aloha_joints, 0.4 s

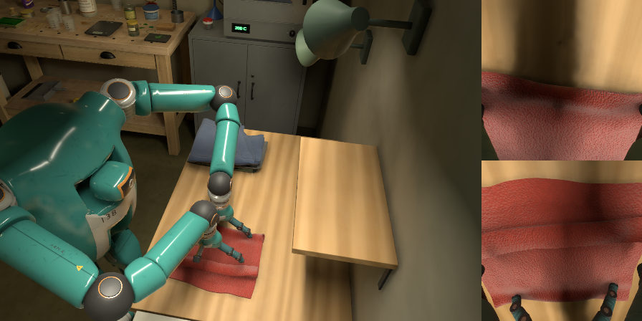R joints 80 25 -77 92 79 -76 -105, 392 52 841, -4 14 -99, -99 -13 2, 126, tips 0 -102 125, 12 103 128, -12 101 129. L joints 77 56 -90 112 -104 68 86, 379 165 801, -1 -1 -100, 98 18 -1, 126, tips 0 102 125, 12 -103 128, -12 -103 128. Torso joints 486. Base. Camera 682 -506 1783, -25 71 -66, 93 35 3
[1.338, 0.969, -1.563, 1.948, -1.813, 1.179, 1.492, 1.00, 0.000, 0.102, 0.125, 0.012, -0.103, 0.128, -0.012, -0.103, 0.128, 1.393, 0.443, -1.343, 1.611, 1.372, -1.328, -1.831, 1.00, 0.000, -0.102, 0.125, 0.012, 0.103, 0.128, -0.012, 0.101, 0.129, 0.486, 0.000, 0.000, 0.000]

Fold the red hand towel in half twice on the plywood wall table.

[1.332, 0.966, -1.565, 1.936, -1.803, 1.176, 1.481, 1.00, 0.000, 0.098, 0.128, 0.012, -0.103, 0.127, -0.012, -0.104, 0.127, 1.380, 0.357, -1.368, 1.525, 1.343, -1.304, -1.855, 1.00, 0.000, -0.102, 0.125, 0.012, 0.103, 0.128, -0.012, 0.103, 0.128, 0.486, 0.000, 0.000, 0.000]
